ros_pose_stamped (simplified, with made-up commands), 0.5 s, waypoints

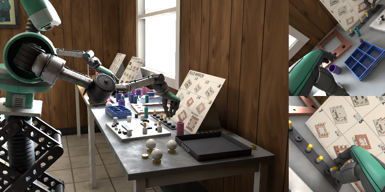R 694 -17 823, -2 1 -100, 94 34 -1, 3, tips 15 37 124, 24 55 126, 6 55 126, -10 40 59, -21 40 53. L 441 360 917, 1 -1 -100, -99 17 -1, 96, tips 15 12 123, 21 -106 124, 4 -106 125, -13 -107 122, -28 -104 102. Base. Camera 125 -1491 1222, 28 94 -19, 96 -28 -1
right_pose: {position: {x: 0.6939, y: -0.0173, z: 0.8228}, orientation: {x: -0.572, y: -0.820, z: 0.001, w: 0.010}}
right_gripper: {position: 0.0029}
right_thumb: {thumb_x: 0.0150, thumb_y: 0.0374, thumb_z: 0.1243}
right_index: {index_x: 0.0241, index_y: 0.0555, index_z: 0.1259}
right_middle: {middle_x: 0.0065, middle_y: 0.0550, middle_z: 0.1256}
right_ring: {ring_x: -0.0095, ring_y: 0.0400, ring_z: 0.0588}
right_little: {little_x: -0.0212, little_y: 0.0403, little_z: 0.0533}
left_pose: {position: {x: 0.4412, y: 0.3600, z: 0.9165}, orientation: {x: 0.644, y: -0.765, z: 0.007, w: 0.000}}
left_gripper: {position: 0.0960}
left_thumb: {thumb_x: 0.0151, thumb_y: 0.0120, thumb_z: 0.1231}
left_index: {index_x: 0.0211, index_y: -0.1057, index_z: 0.1242}
left_middle: {middle_x: 0.0040, middle_y: -0.1062, middle_z: 0.1253}
left_ring: {ring_x: -0.0125, ring_y: -0.1069, ring_z: 0.1216}
left_little: {little_x: -0.0281, little_y: -0.1044, little_z: 0.1022}
base: {forward: 0.0000, left: 0.0000, turn_left: 0.000}

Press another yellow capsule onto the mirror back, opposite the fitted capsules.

right_pose: {position: {x: 0.6586, y: 0.0074, z: 0.8551}, orientation: {x: -0.569, y: -0.823, z: 0.001, w: 0.010}}
right_gripper: {position: 0.0000}
right_thumb: {thumb_x: 0.0168, thumb_y: 0.0505, thumb_z: 0.1200}
right_index: {index_x: 0.0220, index_y: 0.0469, index_z: 0.1228}
right_middle: {middle_x: 0.0057, middle_y: 0.0486, middle_z: 0.1224}
right_ring: {ring_x: -0.0100, ring_y: 0.0413, ring_z: 0.0566}
right_little: {little_x: -0.0213, little_y: 0.0415, little_z: 0.0517}
left_pose: {position: {x: 0.4411, y: 0.3598, z: 0.9167}, orientation: {x: 0.644, y: -0.765, z: 0.007, w: 0.000}}
base: {forward: -0.0002, left: -0.0002, turn_left: 0.000}
